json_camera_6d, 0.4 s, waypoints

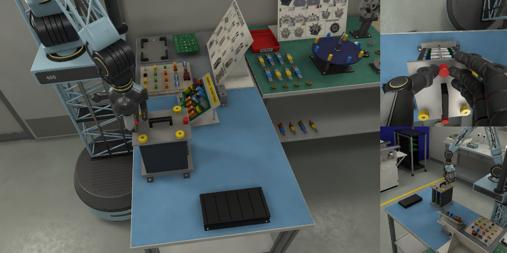R -187 -13 940, 3 59 81, -4 -81 59, 15, tips 0 -20 176, 30 28 178, 0 18 177, -30 28 178. Base. Camera 928, -4 -66 -75
{"arm": {"position": [-0.187, -0.013, 0.940], "rotation": [-0.999, 0.052, 0.001, -0.042, -0.807, 0.588], "gripper": 0.015, "thumb": [0.000, -0.020, 0.176], "index": [0.030, 0.028, 0.178], "middle": [0.000, 0.018, 0.177], "ring": [-0.030, 0.028, 0.178]}, "base": [0.000, 0.000, 0.000]}

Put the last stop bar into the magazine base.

{"arm": {"position": [-0.187, -0.011, 0.942], "rotation": [-0.999, 0.045, -0.010, -0.042, -0.810, 0.585], "gripper": 0.000, "thumb": [0.000, -0.020, 0.175], "index": [0.030, 0.028, 0.178], "middle": [0.000, 0.016, 0.175], "ring": [-0.030, 0.028, 0.178]}, "base": [0.000, 0.000, 0.000]}
